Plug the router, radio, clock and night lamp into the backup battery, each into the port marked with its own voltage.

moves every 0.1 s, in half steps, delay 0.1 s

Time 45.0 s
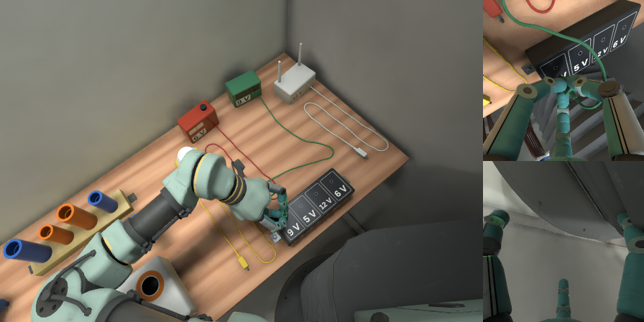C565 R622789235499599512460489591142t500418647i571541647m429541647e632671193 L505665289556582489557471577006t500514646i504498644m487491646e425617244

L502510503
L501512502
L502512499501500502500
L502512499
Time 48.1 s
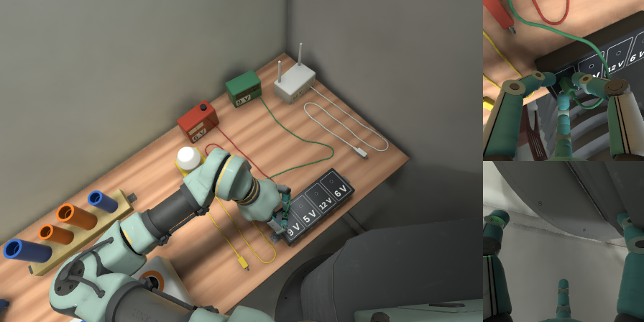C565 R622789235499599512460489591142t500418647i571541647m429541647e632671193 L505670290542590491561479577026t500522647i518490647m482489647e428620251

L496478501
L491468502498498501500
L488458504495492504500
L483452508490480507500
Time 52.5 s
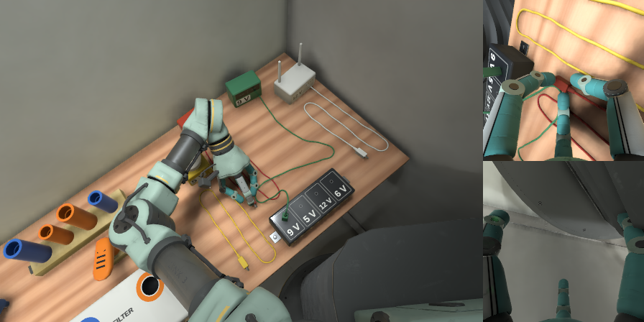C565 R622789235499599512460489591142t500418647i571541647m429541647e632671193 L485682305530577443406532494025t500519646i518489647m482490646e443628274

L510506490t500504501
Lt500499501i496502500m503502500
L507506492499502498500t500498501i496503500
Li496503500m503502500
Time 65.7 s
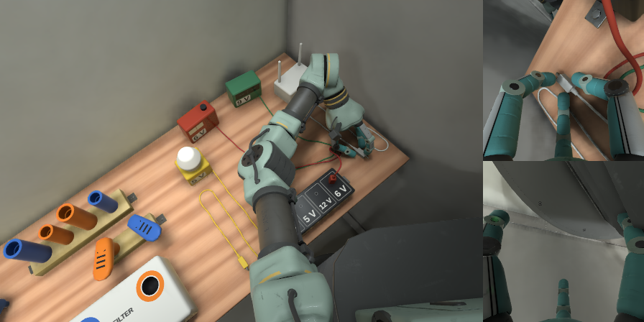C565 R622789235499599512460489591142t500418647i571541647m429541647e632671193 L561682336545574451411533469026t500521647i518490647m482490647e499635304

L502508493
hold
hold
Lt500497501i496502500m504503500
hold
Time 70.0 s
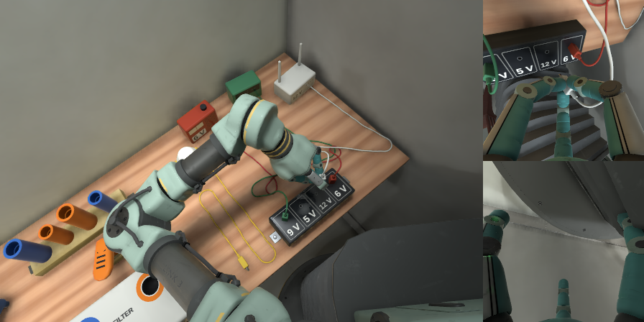C565 R622789235499599512460489591142t500418647i571541647m429541647e632671193 L526656305554583487545485588006t500514645i505498644m488492646e441626272

L498538497514520492500t499492496i500501500m509511493
L499524498t499494497i501500501m507510495
L502510499503502500500t499493497
Lt499492496m508510494
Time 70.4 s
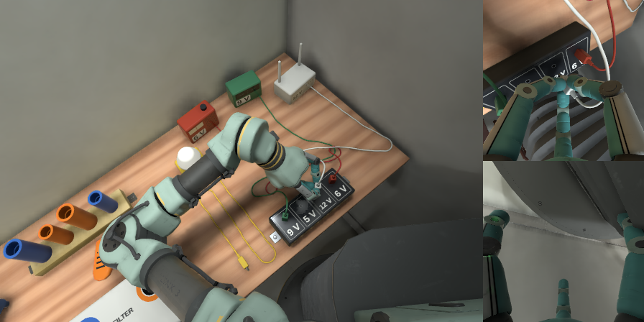C565 R622789235499599512460489591142t500418647i571541647m429541647e632671193 L525663305557581488557471577007t500514645i505498645m488492646e439629267

Lt499492496
L502498499
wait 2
L503500498
L503502498501500502500
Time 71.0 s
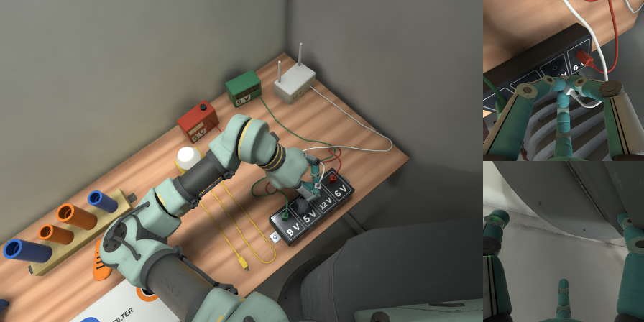C565 R622789235499599512460489591142t500418647i571541647m429541647e632671193 L525664305557581488557471577007t500514645i506498645m488492646e439629267

L503508498
L503510498
L503512498501500502500
L503512498
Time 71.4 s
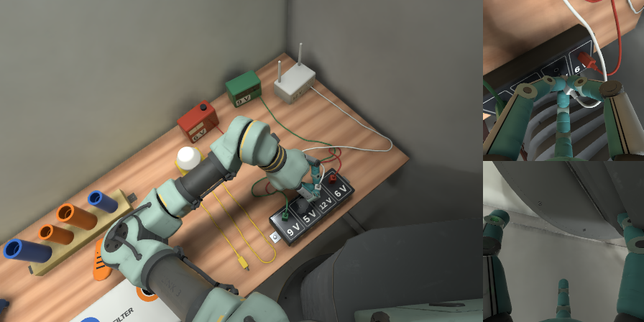C565 R622789235499599512460489591142t500418647i571541647m429541647e632671193 L525666305557582489557471577007t500514645i506498645m488492646e439629267

L502512499
L502512499
L502512499
L502512499
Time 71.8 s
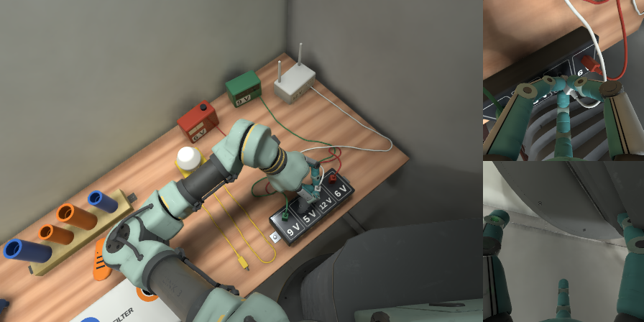C565 R622789235499599512460489591142t500418647i571541647m429541647e632671193 L525668305556582489557471577007t500514645i506498645m488492646e440630266

L502514499
L502514499
L503514498i493503495m509509494
L503514498t499491496i492504494m510510494
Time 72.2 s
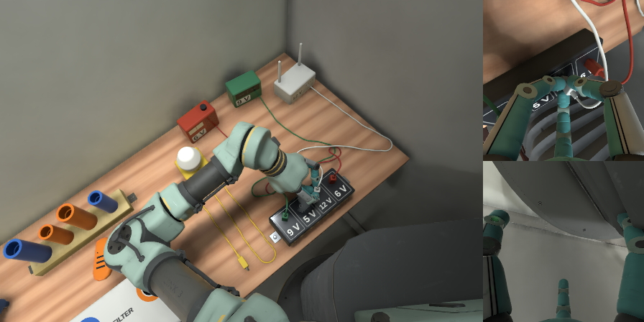C565 R622789235499599512460489591142t500418647i571541647m429541647e632671193 L525670305556582489557471577007t500514645i506498645m488493646e440631266

L503512498t499490495i494503496m511511493
Lt499489495
Lt499489495
L504506499t499490495
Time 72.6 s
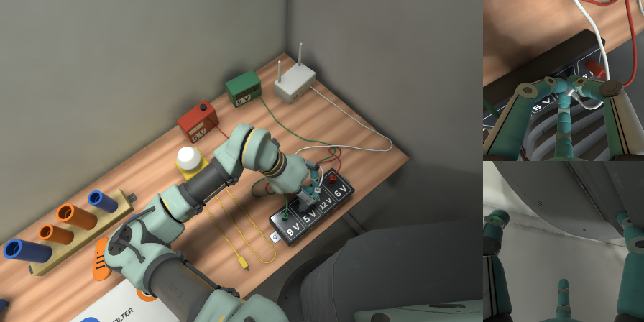C565 R622789235499599512460489591142t500418647i571541647m429541647e632671193 L525671305556582489557471577006t500514645i503499643m487493646e440632266

Lt499490495i496502498
hold
L504502499t499489495i497502498
L504498499
L503494498
L502492499
L502492499t499490495i497502498
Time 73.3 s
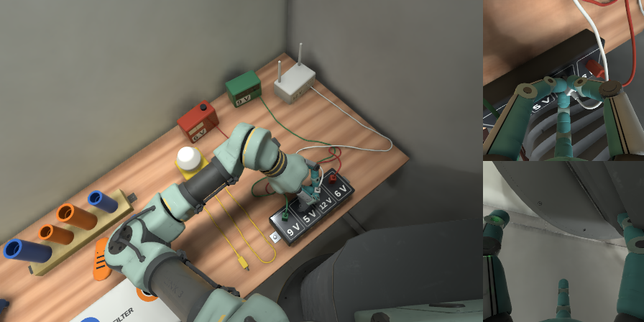C565 R622789235499599512460489591142t500418647i571541647m429541647e632671193 L525671305556582489557471577006t500514645i504499644m487493646e440632266

Lt499492496i499501500m510510494
Lt499492496i500500501m509509494
Lt499491496i499501500m510511493
Lt499490495i497502498m512512492
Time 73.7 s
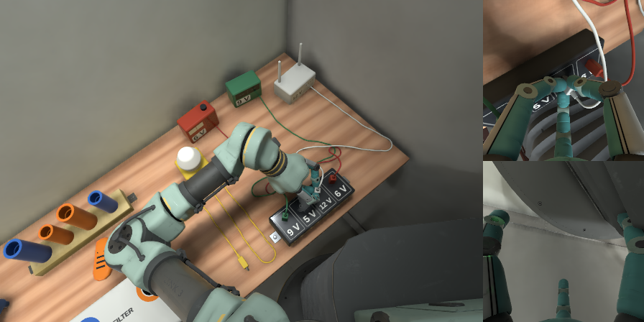C565 R622789235499599512460489591142t500418647i571541647m429541647e632671193 L525671305556582489557471577006t500514646i504498644m487492646e440632266

Lt499492496m510509494
L502494499501500504500t500497498i499501499m503503498
L503494498503500510500t500501500i501499500m499500500
L504492499504500522500t500502500i502499500m498499500
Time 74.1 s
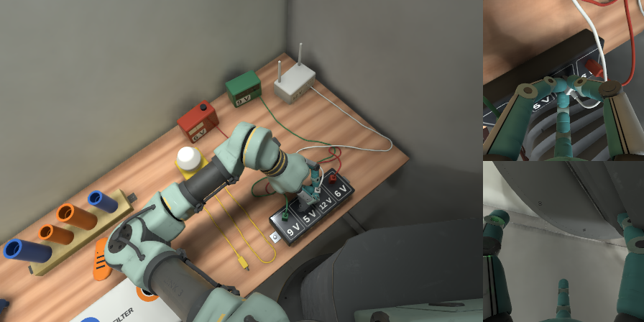C565 R622789235499599512460489591142t500418647i571541647m429541647e632671193 L525671305555583489558472577006t500514646i504499644m487492646e440631266

L505492496506500528500t500503500i504498501m497499500
L506492498506500528500t500504500i505497501m496498500
L503494498504500522500t500506500i511493502m495498500
L500488500t500503500m497499500
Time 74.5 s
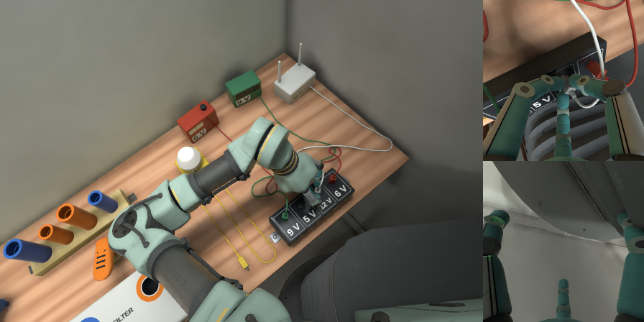C565 R622789235499599512460489591142t500418647i571541647m429541647e632671193 L526670305542590492561478576015t500518646i508496645m484490646e442629272

L494480499i508495501m499500500
L489464498t500500501i505497501
L483448498500498503500
L473430498495492504500
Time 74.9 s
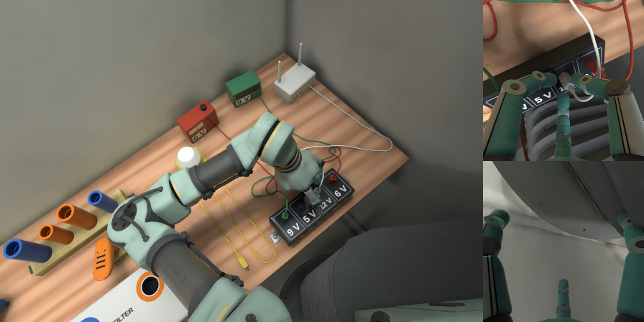C565 R622789235499599512460489591142t500418647i571541647m429541647e632671193 L524666305539592492562480576025t500521646i517491646m482489646e443626275

L466418498492480506500
L458412494483464510500
L452414489476448515500
L445420484469438519500
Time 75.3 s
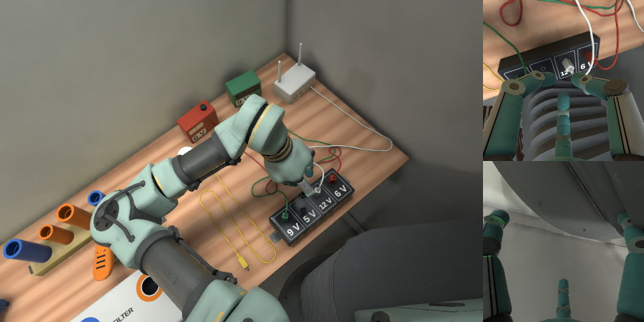C565 R622789235499599512460489591142t500418647i571541647m429541647e632671193 L519655305537593492555485582025t500521647i518490646m482489646e439618275

L439426479467434520500
L430436473467432520500
L425448467468432521500
L419468459468434521500
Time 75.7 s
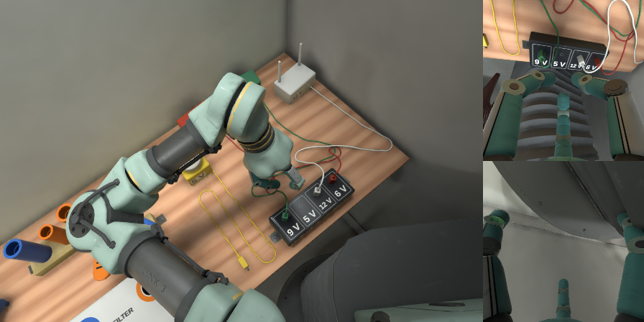C565 R622789235499599512460489591142t500418647i571541647m429541647e632671193 L507641301529595487515509598025t500521647i518490646m482489646e435609273

L418484454467434520500
L418502451467434520500
L421518449467434520500
L429534449468434521500
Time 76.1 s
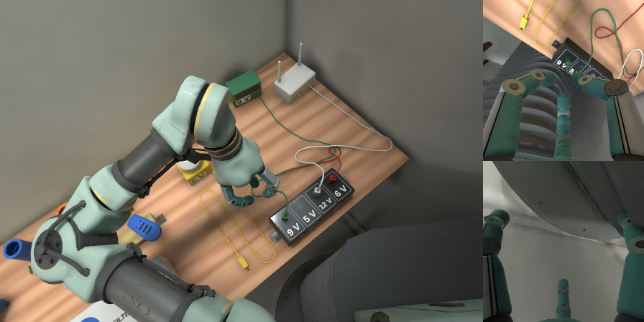C565 R622789235499599512460489591142t500418647i571541647m429541647e632671193 L492639293525595479474527593025t500521647i518490646m482489646e428604263

L436548448467434523500
L444560449468434521500
L453568451468432521500
L464576452468432521500
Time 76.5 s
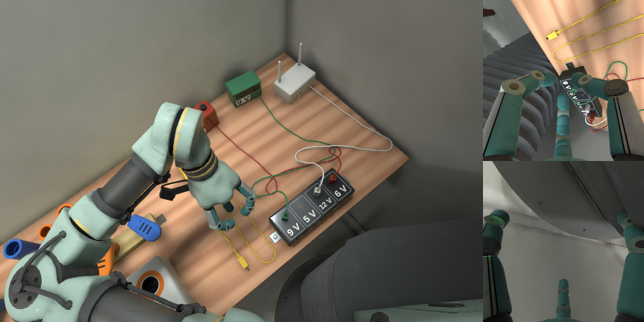C565 R622789235499599512460489591142t500418647i571541647m429541647e632671193 L481648284523593471437537568025t500521647i518490646m482489646e423604250

L473580455467434520500
L484582462467434520500
L490580467468434521500
L498570474468432521500
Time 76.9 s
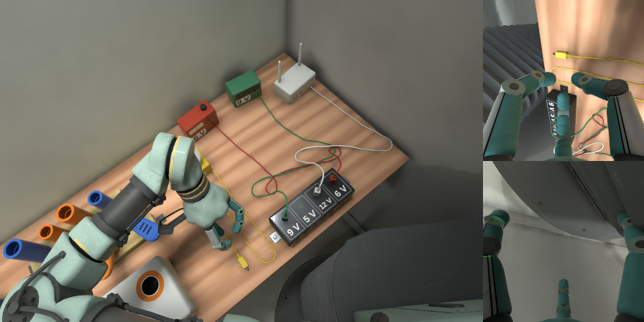C565 R622789235499599512460489591142t500418647i571541647m429541647e632671193 L476660278525590463415538535025t500521647i518490646m482489646e422607242

L503558480470436520500e506534488
L505540486475446516500
L506526491482462513500
L505512494490478507500
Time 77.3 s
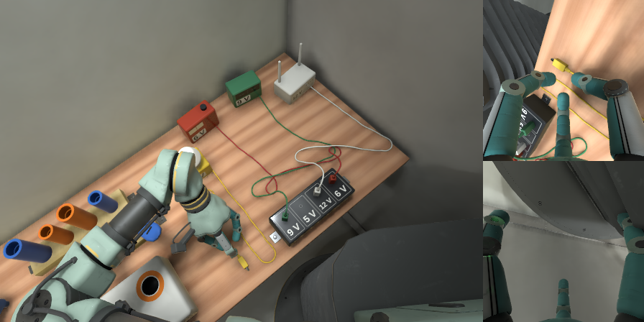C565 R622789235499599512460489591142t500418647i571541647m429541647e632671193 L476672274531585457405529490025t500521647i518490646m482489646e422612239

L505504496
hold
hold
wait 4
L504496499
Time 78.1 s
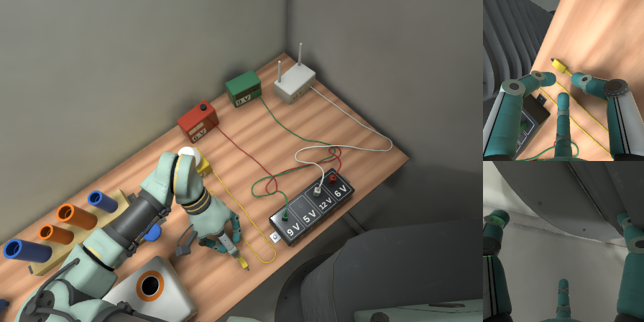C565 R622789235499599512460489591142t500418647i571541647m429541647e632671194 L476673273532585457405527483025t500521647i518490646m482489646e423613239

hold
hold
L502498499
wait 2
L504502495499500498500
L507508490496500498500
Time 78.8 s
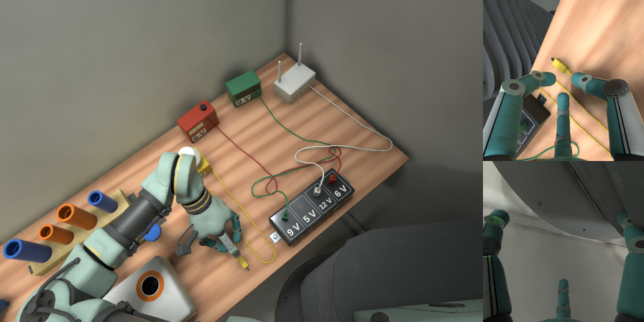C565 R622789235499599512460489591142t500418647i571541647m429541647e632671194 L476673273532585457405527483025t500521647i518490646m482489646e423613239

L512518483491500494500
L516524478486502491500
L518530474484502489500
L520532473484502489500
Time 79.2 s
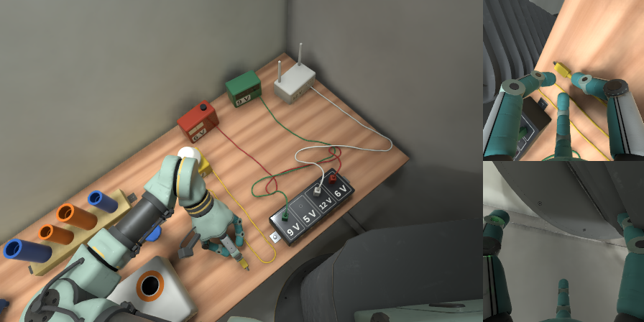C565 R622789235499599512460489591142t500418647i571541647m429541647e632671194 L478676271534582453406529482025t500521647i518490646m482489646e423615239

L516530475486500491500
L512522483490500493500
L509516488
L507514492
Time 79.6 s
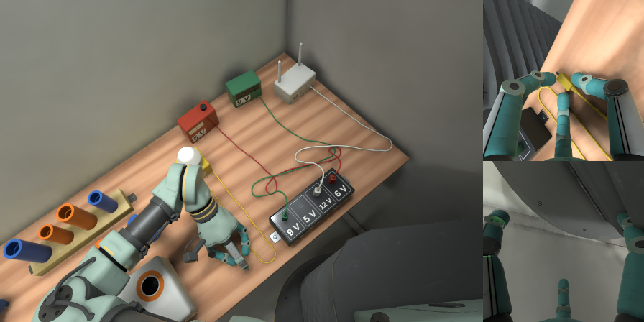C565 R622789235499599512460489591142t500418647i571541647m429541647e632671194 L481681267538575446408533480025t500521647i518490646m482489646e425619240

L505510494
L505510494
Lt500497500i497502500m503502500
Lt500497501i496502500
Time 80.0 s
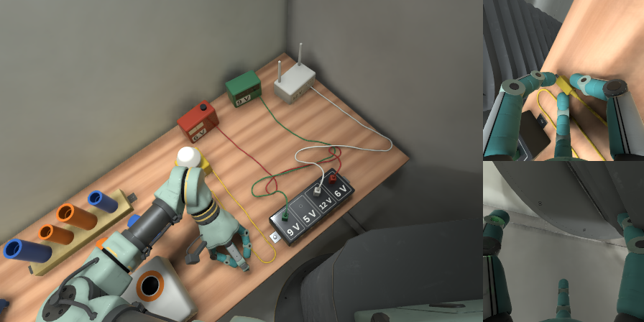C565 R622789235499599512460489591142t500418647i571541647m429541647e632671194 L481683266539574445408533480023t500518646i518490646m483489646e425620240

Li496502500m502503501
Lt500504502i496502500m498500501
Li496502500
Li496502500
